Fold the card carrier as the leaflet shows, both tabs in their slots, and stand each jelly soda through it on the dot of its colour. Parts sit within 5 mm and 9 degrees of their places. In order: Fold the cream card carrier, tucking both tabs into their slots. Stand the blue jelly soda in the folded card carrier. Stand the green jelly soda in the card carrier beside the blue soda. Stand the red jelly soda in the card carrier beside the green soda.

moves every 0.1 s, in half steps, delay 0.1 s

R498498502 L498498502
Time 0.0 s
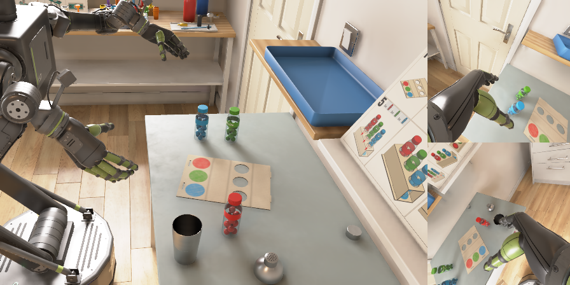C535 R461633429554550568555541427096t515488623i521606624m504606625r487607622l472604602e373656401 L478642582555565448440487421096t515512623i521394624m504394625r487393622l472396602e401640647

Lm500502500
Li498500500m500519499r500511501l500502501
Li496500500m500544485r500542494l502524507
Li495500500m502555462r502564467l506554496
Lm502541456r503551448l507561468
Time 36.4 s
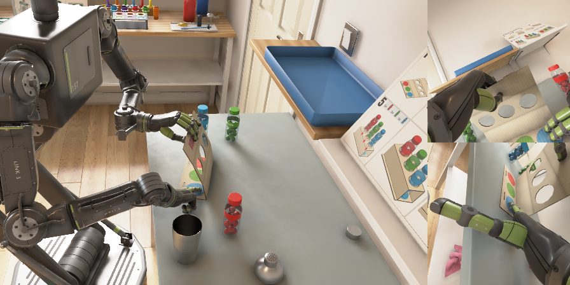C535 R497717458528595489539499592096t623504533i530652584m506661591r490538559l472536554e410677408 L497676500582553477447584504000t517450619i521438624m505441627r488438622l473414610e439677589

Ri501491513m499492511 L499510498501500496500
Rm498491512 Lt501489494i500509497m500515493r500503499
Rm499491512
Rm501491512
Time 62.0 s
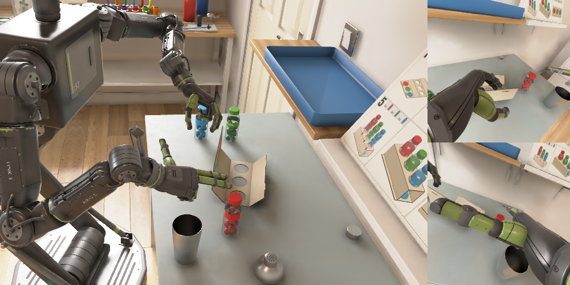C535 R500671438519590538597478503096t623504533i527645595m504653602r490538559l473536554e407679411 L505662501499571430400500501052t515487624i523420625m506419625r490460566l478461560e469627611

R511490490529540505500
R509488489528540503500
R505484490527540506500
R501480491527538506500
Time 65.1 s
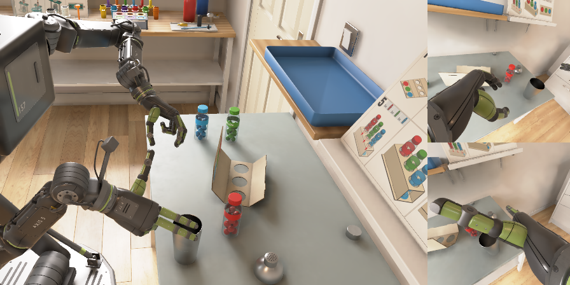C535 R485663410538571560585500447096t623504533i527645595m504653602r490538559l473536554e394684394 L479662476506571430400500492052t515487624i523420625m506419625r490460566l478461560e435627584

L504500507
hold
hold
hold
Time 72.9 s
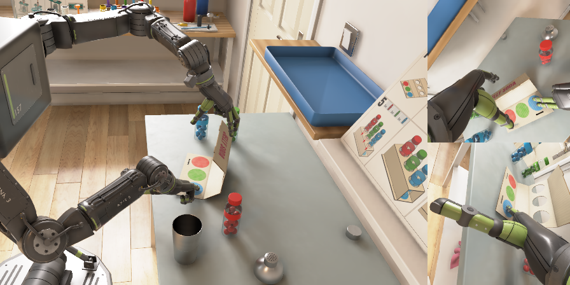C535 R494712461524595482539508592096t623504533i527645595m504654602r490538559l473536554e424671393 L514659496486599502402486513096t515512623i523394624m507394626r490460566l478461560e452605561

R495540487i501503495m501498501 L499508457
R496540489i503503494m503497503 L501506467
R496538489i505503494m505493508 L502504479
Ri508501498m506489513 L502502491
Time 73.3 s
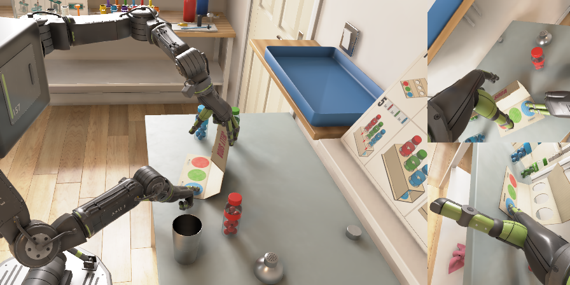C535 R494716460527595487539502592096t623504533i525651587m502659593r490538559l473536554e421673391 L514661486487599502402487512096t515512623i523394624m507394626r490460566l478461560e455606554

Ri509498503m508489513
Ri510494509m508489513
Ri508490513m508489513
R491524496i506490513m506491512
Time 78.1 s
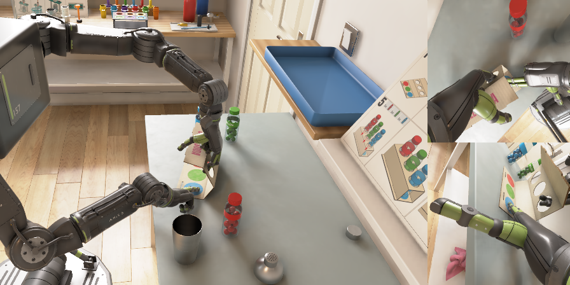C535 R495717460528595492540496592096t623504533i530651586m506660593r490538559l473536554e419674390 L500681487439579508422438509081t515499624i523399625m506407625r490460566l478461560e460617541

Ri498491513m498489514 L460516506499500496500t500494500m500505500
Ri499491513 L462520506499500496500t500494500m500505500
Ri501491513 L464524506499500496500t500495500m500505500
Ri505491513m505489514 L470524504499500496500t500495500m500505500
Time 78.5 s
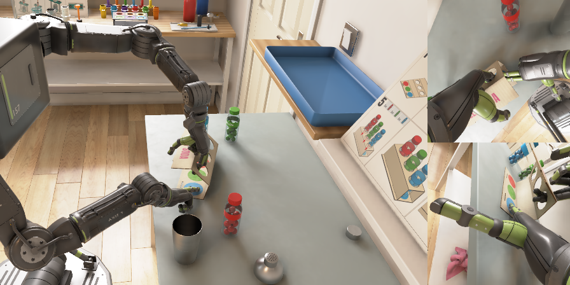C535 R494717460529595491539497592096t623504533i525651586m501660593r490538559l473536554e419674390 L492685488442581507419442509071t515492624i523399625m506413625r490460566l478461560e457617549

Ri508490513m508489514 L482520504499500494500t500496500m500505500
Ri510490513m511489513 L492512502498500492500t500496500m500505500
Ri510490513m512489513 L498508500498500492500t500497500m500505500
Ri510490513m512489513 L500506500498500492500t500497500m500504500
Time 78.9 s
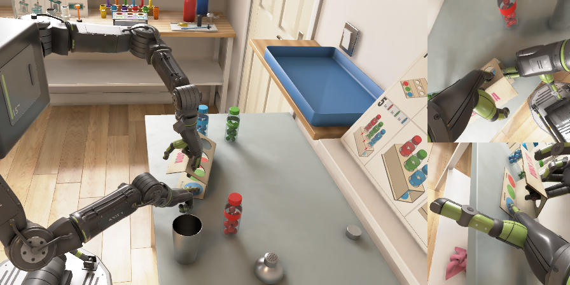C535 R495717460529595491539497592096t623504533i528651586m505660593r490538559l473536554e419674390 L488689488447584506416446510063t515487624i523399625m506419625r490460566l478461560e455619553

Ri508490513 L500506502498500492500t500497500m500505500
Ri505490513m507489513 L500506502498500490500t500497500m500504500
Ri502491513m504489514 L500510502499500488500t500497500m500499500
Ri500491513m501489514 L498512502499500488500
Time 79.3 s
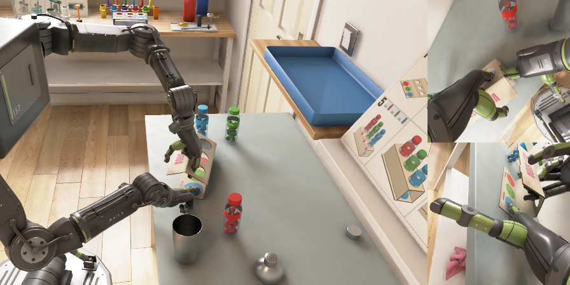C535 R495717460529595491540496592096t623504533i531651585m507660593r490538559l473536554e419674390 L488690488453588505413452510057t515484624i523399625m506424625r490460565l478461560e454620554

Ri498491513m499489514 L498512502499500486500t500499500i500503501m500501500r500499500
Ri497491513m498489514 L498514502496500482500t500493499i500507501m500506499r500499499l501499498
L500516502496500482500t501485497i500510502m500510498r500500497l501500497
Ri501491513m502489514 L500516502498500482500t501482497i500511502m500510498r500500497l501500497
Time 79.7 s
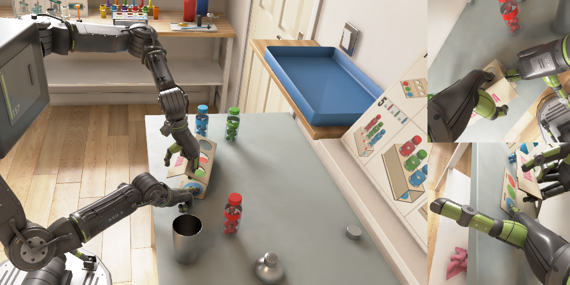C535 R494717460529595491539497592096t623504533i525651586m502660593r490538559l473536554e419674390 L488693488464593504408464511050t515479624i523403626m506426624r490460565l479461558e453621557

Ri505491513m505489514 L502514502498500482500r500500497l501500497
Ri508490513m509489514 L502514500496500482500t501490498i500509500m499508499r500500497
Ri510490513m511489513 L502514500496500480500t500492498i500508499m499507499l500500498e492506510
Ri510490513m512489513 L504512501497500478500t500493498m500507499r500500497l500500498
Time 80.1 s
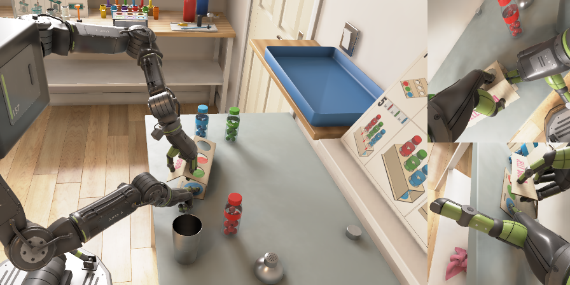C535 R495717460529595491539497592096t623504533i526651586m503660594r490538559l473536554e419674390 L489696488477597503403477511024t516464621i523415627m506435623r490460561l479461555e451623560

Ri510490513m512489513 L504510501497500476500t500492498i500504499m500507499l500500498
Ri508490513m510489513 L504510501497500476500t501491498i500505499m500507499r500499498l500499498
Ri505490513m507489513 L506508501497500474500t501489497i500507499m500508499
Ri502491513m504489514 L506510501497500474500t501488496i500506498m500508498r499499499l500499499
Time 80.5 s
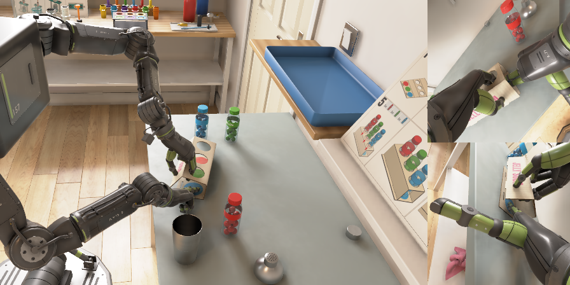C535 R495717460529595491540496592096t623504533i531651586m507660594r490538559l473536554e419674390 L490699488494600501401494512015t516461621i523422626m506440623r491460558l479460553e449626562

Ri500491513m501489514 L504508501497498474500t501488496i500506499m499509498r499499499l500499499
Ri498491513m499489514 L504506501497498474500m499509498
Ri497491513m499489514 L504504501497500476500t501489497i500503500r500498499l500499499
Rm500489514 L502502502495500478500t501488496i500503500m500510497
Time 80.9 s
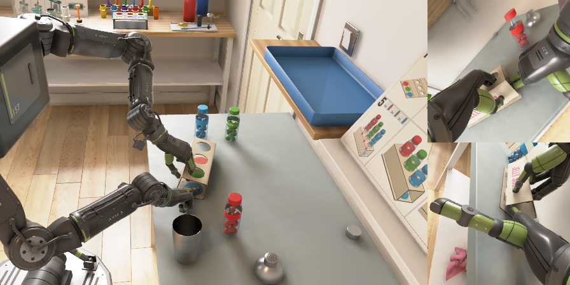C535 R495717460529595491539496592096t623504533i527651587m503660594r490538559l473536554e419674390 L492700488513599499402513512007t516458621i523428625m506443624r490459557l478459552e447631563

Ri501491513m502489514 L502502502497500486500m499510496
Ri504490513m505489514 Lt501487495i500503499m499511496
Ri507490513m509490513 Lt501486495m499512496
Ri510490513m511490512
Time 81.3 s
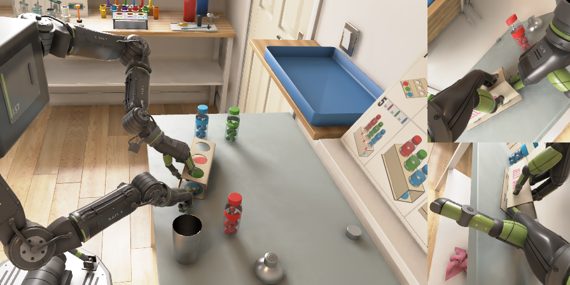C535 R494717460529595491539497592096t623504533i525651587m501659595r490538559l473536554e419674390 L492701488520598498403520512005t516457622i523431624m506444625r490458556l478458551e445634564

Ri510489513m512490512 L502498502
Ri510489513m512491511
Ri508490513m510493509 L500500502499498496500i500499501m498512494
Ri505490513m508494508 L500504502499498494500e500504498
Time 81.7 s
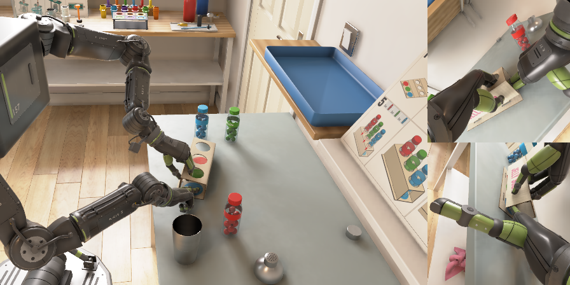C535 R495717460529595491540496592096t623504533i530650587m507659595r490538559l473536554e419674390 L492701488520598498403520512004t516457622i523432624m507444626r490458556l478458551e445634564

Ri502490513m505494508 L498508502498500492500e500504498
Ri500491513m502493510 L498508502498500492500e496510501
Ri498491513m500491512 L498506502499498494500i500502499e496510501
Ri497491513m499489514 L500502502499498496500
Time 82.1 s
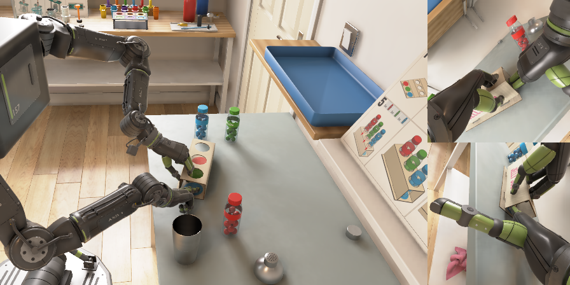C535 R495717460529595491540497592096t623504533i528652585m505660593r490538559l473536554e419674390 L492702488525597497404525512005t515457622i523430625m506444625r490458556l478458551e445635564

hold
Ri501491513
Ri504491513m505489514
Ri507490513m508489514 L501502504
Ri510490513m511489513 L501506504m500513493
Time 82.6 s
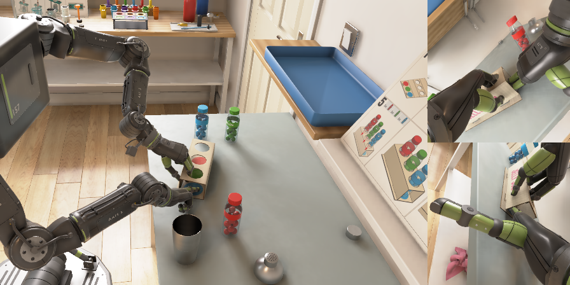C535 R494717460529595491539497592096t623504533i525651587m501660594r490538559l473536554e419674390 L492702488526597497404526512004t515457622i523432624m506444625r490458556l478458551e445635563

Ri510490513m512489513 L501508504
Ri510489513m512489513
Ri508490513 L502504502
Ri506490513m508489513 L504504499
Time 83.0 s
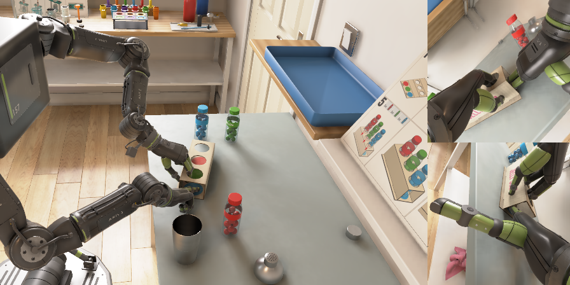C535 R495717460529595491540496592096t623504533i529651586m506660594r490538559l473536554e419674390 L492703488526597497404526512004t517457622i523432624m508445625r490458556l478458551e444636564

Ri503490513m505489514 L504504499
Ri501491513m502489514 L502506502
Ri499491513m500489514 L502510500
Ri498491513m499490513 L502514500
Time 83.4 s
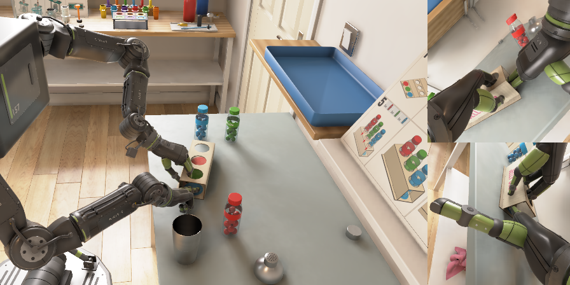C535 R495717460529595491540497592096t623504533i529651586m506660594r490538559l473536554e419674390 L492704488526596497404526512004t517457622i523432624m508445625r490458556l478458551e444636563

Ri498491513m500491511 L500510500
Ri501491513m502493510 L500504502
Ri504490513m505494508 L500502502
Ri507490513m508495507
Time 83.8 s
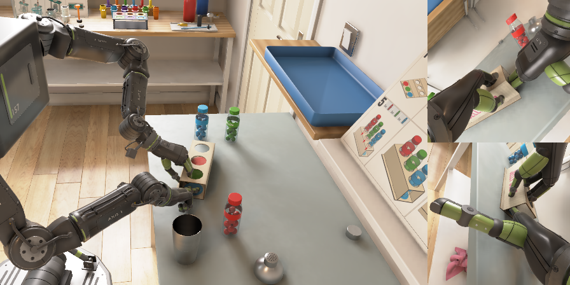C535 R494717460529595491539497592096t623504533i525650587m501659595r490538559l473536554e419674390 L492704488527596497404527512004t517457622i523432624m508445625r490457556l478458551e444637563

Ri509490513m511496505 L500502500t502487494m497514492
Ri510490513m512497503
Ri510490513m512497503 Lt501488495
Rm511498502 Lt500494498m498506497
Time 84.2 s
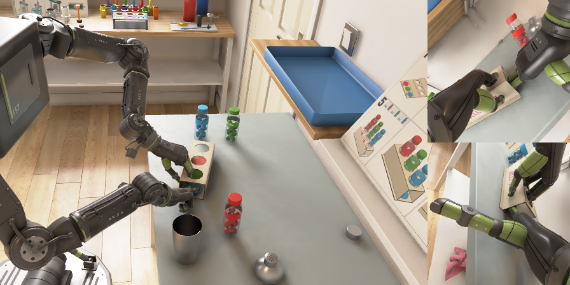C535 R495717460529595491539496592096t623504533i528650587m505659594r490538559l473536554e419674390 L492704488526596497404526512004t517457622i523432624m509445625r490457556l478458551e444637563

Ri507490513m508499501 Lt499500500m500499500
Ri504490513m505499501 Lt500502500i500497500m500498500
Ri502491513m502497504 Lt500504500i500495500m501496500
Ri500491513m499495507 Lt500517501i500487501m501485499r500501502l500501502
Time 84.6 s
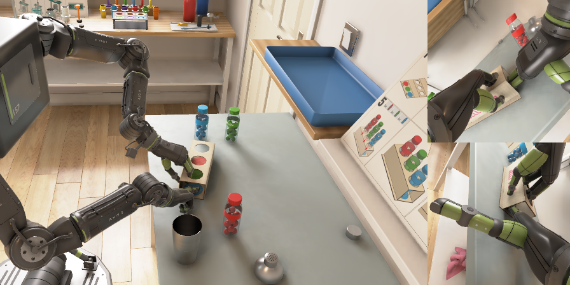C535 R495717460528595491540497592096t623504533i530651586m507661592r490538559l473536554e419674390 L492704488526596497404526512006t517458622i523431624m508443625r490457556l478458551e444637563

Ri499491513m498494508 Lt499528501i500482501m500479499r500503504l501503503
Ri500491513m498494509 Lt499523501i500487501m500483500r500502508l501502505
Ri502491513 Li500497501m500489501l500501503
Ri505491513m502494508 Lt499505501i500505501m499496501r500500506l500500502
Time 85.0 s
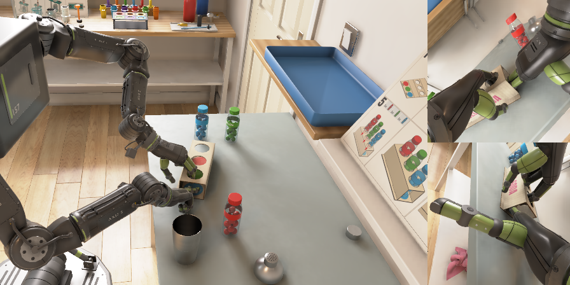C535 R494717460528595491539497592096t623504533i526651586m503660593r490538559l473536554e419674390 L492704488526596497404526511042t516478624i524416625m509426624r490460559l478460553e444637563

Ri508490513m506493510 Li500507500m498498500r500500507l500500502
Ri510490513m508490513 Lr500499507
Ri510490513m510489514
Ri510490513m510489514 L504502501l500500502
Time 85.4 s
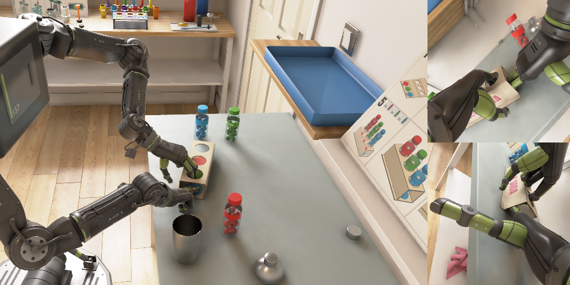C535 R494717460529595491539497592096t623504533i526652585m503661592r490538559l473536554e419674390 L492704488526596497404527511052t515487625i524420625m507420625r490461568l478461557e444637563

Ri509490513m510489514
Rm508489514 Lr499499502
Ri506490513m506489514
Ri504490513m504489514 L502500502r499500501
Ri503490513m502489514 L502494502
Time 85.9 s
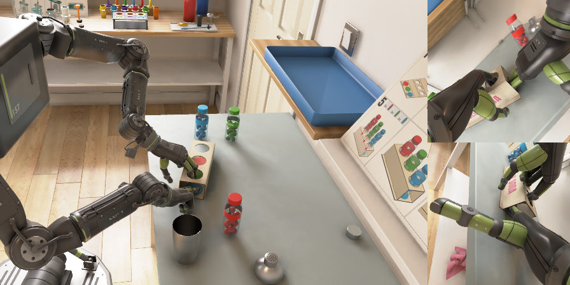C535 R495717460529595491540497592096t623504533i530652585m507660593r490538559l473536554e419674390 L492704488527596497404527511052t515487625i524420625m507420625r490460570l478461559e444637563

Ri501490513m500489514 L502488502
Ri500491513m499489514 L502480502r500499498
Rm499489514 L500472500r500499497l501500500
L500464500r501500498
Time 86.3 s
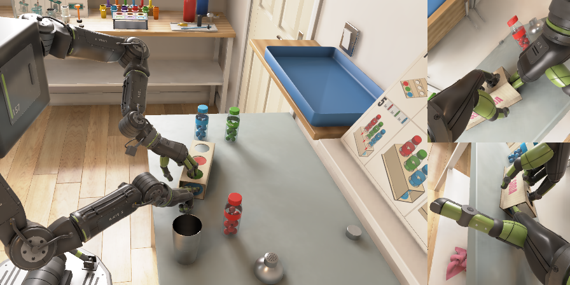C535 R495717460529595491539497592096t623504533i527652585m504660593r490538559l473536554e419674390 L492701488526596497404526511052t515487625i524420625m507420625r489459570l478461559e444636564

Ri504491513m502489514 L498458502r501500498e506472507
Ri507490513m505489514 L498460502
Ri509490513m507489514 L498468500r500501498
Ri510490513m508489514 L500482500
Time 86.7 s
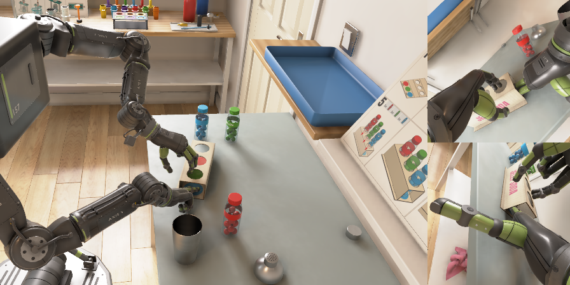C535 R494717460529595491539497592096t623504533i525651586m502660593r490538559l473536554e419674390 L491693488526596497404527511052t515487625i524420625m507420625r490459567l479461559e445631566

Ri510490513m509489514 L500492500
Rm508489514
Rm507489514
Ri506490513m505489514 L502500502
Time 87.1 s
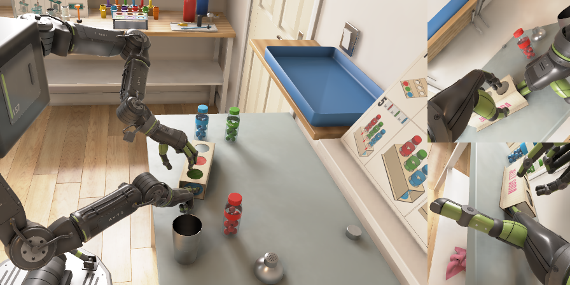C535 R495717460529595491540497592096t623504533i530651586m506660593r490538559l473536554e419674390 L491690488526596497404526511052t515487625i524420625m507420625r490460566l479461559e445630566

Ri504490513m503489514
Ri503490513m501489514
Ri501490513m500490513 L504500501
Ri501490513m499492511
Ri501490513m500493510
L502500500
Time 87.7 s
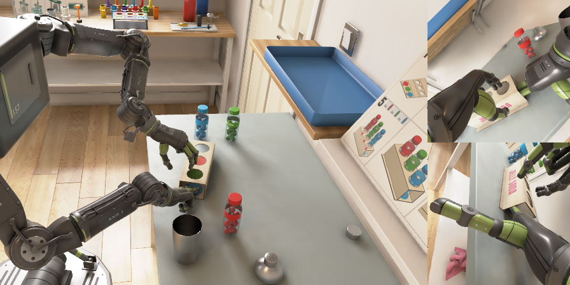C535 R495717460529595491539496592096t623504533i526651587m503659594r490538559l473536554e419674390 L491690488526596497404526511052t515487625i524420625m507420625r490460566l479461559e445630566

Ri504490513m502492510
Ri506490513m504493510 L501496504t500507500i500492500m500493500
R494530491i507490513m505493510 L498478519494494499500t500519499i500484500m500481500
R494526491i509490513m507494509 L497462535490488500500t500518500i500485500
R493516495i509489513 L496462548487486499500i500489500
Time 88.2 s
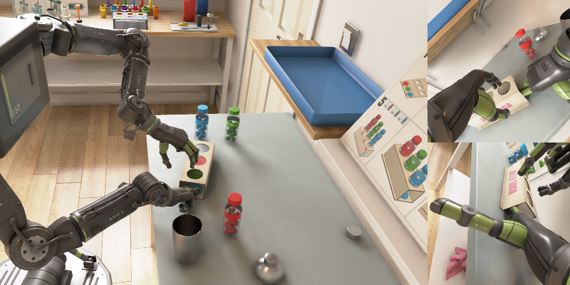C535 R495717460528595491539497592096t623504533i527651586m504660594r490538559l473536554e419674390 L491688490527596496404527509067t515494625i524412626m507412625r490460566l479461559e444629568

R491506498i508490513m506492511 L493470553485484499500
R492496500i507490513 L491474555484482499500e459482546
R492488500i504490512m503494508 L493474553485482497500
R494484499i501490512m500495506 L493476553485484497500
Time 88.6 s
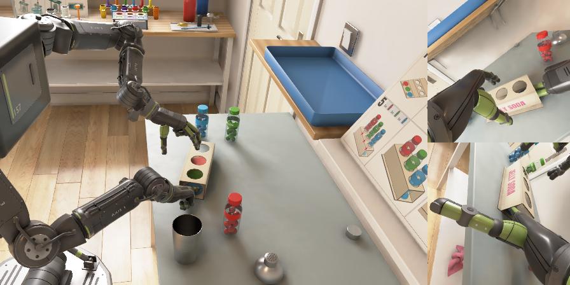C535 R495715460527596488540500592096t623504533i530649590m506658597r490538559l473536554e421673391 L490682499528596490404527497090t515506625i524401626m507401625r490460566l479461559e436625578

R495480497i497493509m496499501 L493478553485484499500
R496478489i492494507m493504494 L493478553485484499500
R496478480i489499501m492505494 L495476554485484497500
R496476470i493504494m498505494 L495476554485482497500
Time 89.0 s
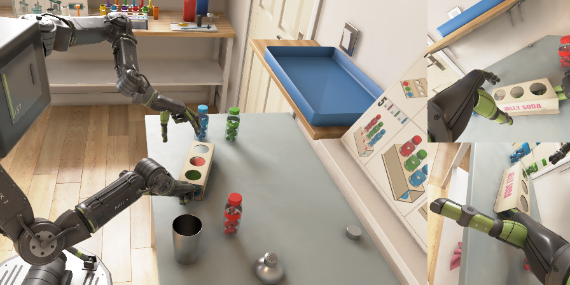C535 R494711460525596483539506592096t623504533i530641600m506652604r490538559l473536554e423671391 L489677511531593483406528481090t515506625i524401626m507401625r490460566l479461559e425622586

R494472462i501504495m502503497 L497478554485482497500
R493468457502502502500i505502497m504499501 L497480554485484499500
R493464457505508503500 L497480554485484499500
R492458463511514504500m501497503 L497482554485484497500
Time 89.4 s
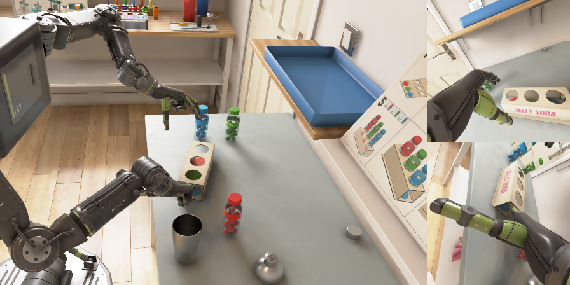C535 R493705452524595482540507592096t623504533i524643597m503656599r490538559l473536554e422670385 L489672524536590475410526464090t515506625i524401626m507401625r490460566l479461559e413619593

R494450471518522506500 L499484551485482497500
R495444477522530510500 L499486551485482497500
R496442482526534509500 L500488549485484499500
R497444484529536510500 L500490549485484499500
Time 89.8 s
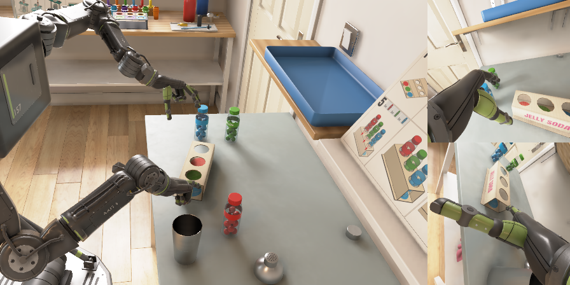C535 R491695446517598491553499584096t623504533i526643597m504653602r490538559l473536554e420669380 L489669536541586470416522450090t515506625i524401626m507401625r490460566l479461559e403615597

R496446482531538512500 L502492549487482497500
R498450480531538510500 L502496547487482497500
R498454480531538510500 L501498545485484497500
R500458480529538510500 L501500545485484499500
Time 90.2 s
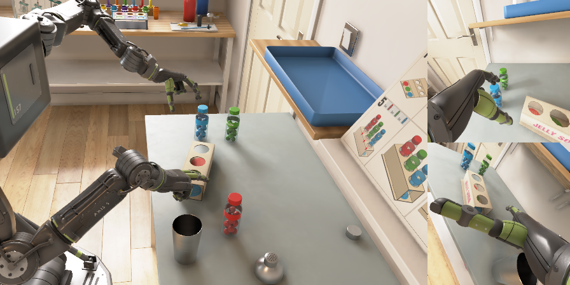C535 R491683443509599510575486564096t623504533i526643597m504653602r490538559l473536554e416671378 L490667547546582467424518438090t515506625i524401626m507401625r490460566l479461559e396612598

R500460480529538512500e483516514 L503502542485484499500
R500464480531538510500 L503506542485482497500
R498468482531538510500 L502510538485482497500
R496472480529538510500 L502510538485484497500
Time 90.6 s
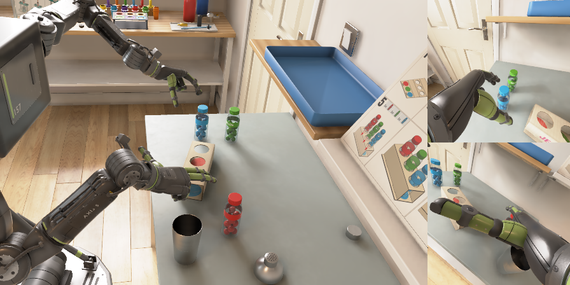C535 R491675440507595530591482536096t623504533i526643597m504653602r490538559l473536554e412674381 L491668556552577463432511427090t515506625i524401626m507401625r490460566l479461559e392610599

R496472480529538510500 L504512536485484499500
R496476482531536510500 L503514534485482499500
R497478484531536510500 L502514530487484499500
R494478483529538512500 L500508518493492497500
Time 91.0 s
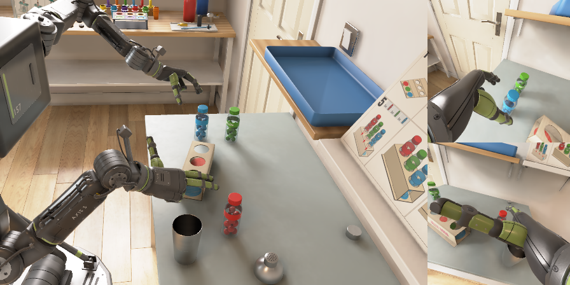C535 R491669437511586549599485505096t623504533i526643597m504653602r490538559l473536554e407678385 L492671565557572462443502418090t515506625i524401626m507401625r490460566l479461559e390610599

R493478485529538510500 L499500504
R493482487526534509500 L500496498500500500500
R494486489522526508500e489508515 L499496496
R494490493515518505500e495502497
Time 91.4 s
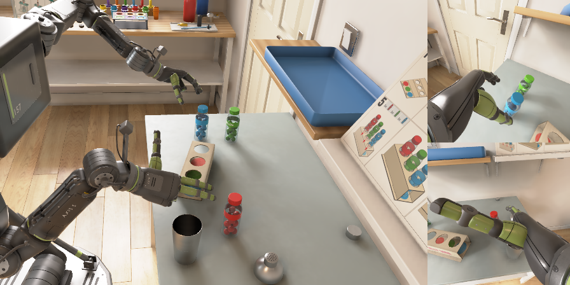C535 R490664434520575563597495475096t623504533i526643597m504653602r490538559l473536554e403682391 L493673567559571462446500416090t515506625i524401626m507401625r490460566l479461559e390610599

R497494495509512504500e498498490
hold
hold
hold
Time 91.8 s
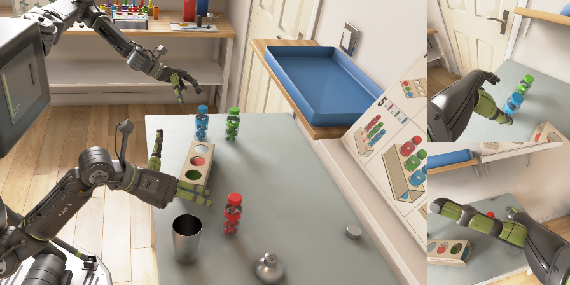C535 R490662433524571566594500466096t623504533i526643597m504653602r490538559l473536554e402682390 L493672567559571462446500416090t515506625i524401626m507401625r490460566l479461559e390610599

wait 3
L497496497
L495494495
hold
hold
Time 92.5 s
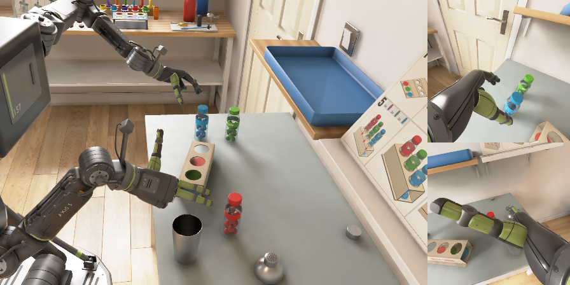C535 R490663433524571566594500466096t623504533i526643597m504653602r490538559l473536554e402682390 L493672567559571462446500416090t515506625i524401626m507401625r490460566l479461559e390610599

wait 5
Le498504498
hold
Le500502498
R498496498 Le500498498
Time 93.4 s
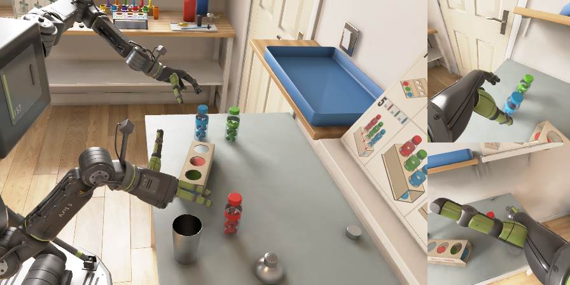C535 R490663433524571566594500466096t623504533i526643597m504653602r490538559l473536554e403682390 L492672567559571462445500416090t515506625i524401626m507401625r490460566l479461559e390610599

Le500500498
Le500500498
Le500500498
Le500500498
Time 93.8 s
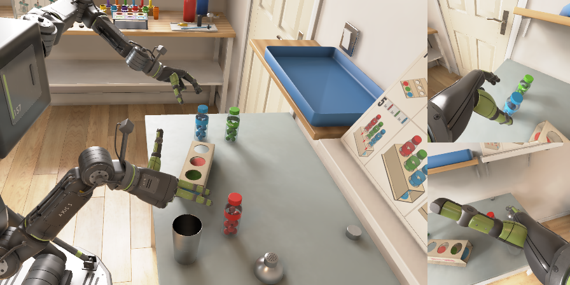C535 R490662433524571566594500466096t623504533i526643597m504653602r490538559l473536554e403682390 L492672567559571462446500416090t515506625i524401626m507401625r490460566l479461559e389610599

Le500500498
Le500500498
hold
hold
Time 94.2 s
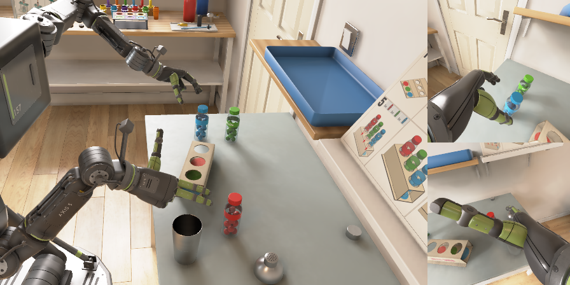C535 R490662433524571566594500466096t623504533i526643597m504653602r490538559l473536554e403682390 L492672567559571462446500416090t515506625i524401626m507401625r490460566l479461559e389610599

L503508493t500498500i500503500m500504500
L508520488t500496500i500504500m500506500
L517536482i500504500
L524546479t500497500i500504500m500505501
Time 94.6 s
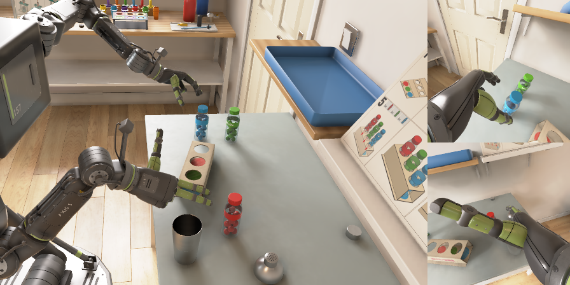C535 R490662433524571566594500466096t623504533i526643597m504653602r490538559l473536554e403682390 L493675566559571461445500416085t515504625i524404626m507404625r490460566l479461559e392611599

L528544476t500497500i500504500m500505501
L528538476t500497500i500504500m500505500
L526528478t500497500i500504500m500505500
L523520481t500497500i500504500m500505500
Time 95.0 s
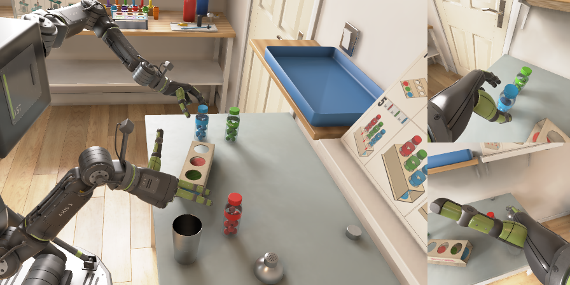C535 R490663433524571566594500466096t623504533i526643597m504653602r490538559l473536554e403682390 L499684561559571461445500416075t515500625i524409626m507411626r490460566l479461559e402617597

L517510486i500504500m500505500
L512506489t500497500i500504500m500505500
Li500504500m500505500
Lt500498500i500504500m500505500
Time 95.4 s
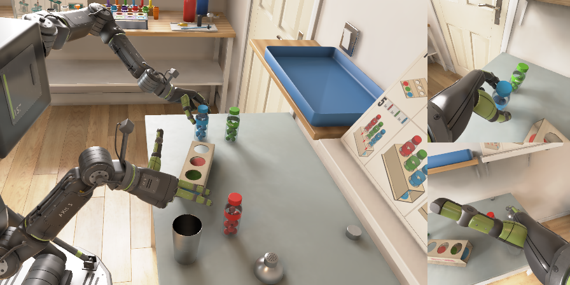C535 R490662433524571566594500466096t623504533i526643597m504653602r490538559l473536554e403682390 L504688558559571462445500416066t515497625i523414626m507417626r490460566l479461559e407620595

Lt500497500i500504500m500506500
Li500505500m500502500
Lt500497500i500505500m500500499
Lt500497500i500505500
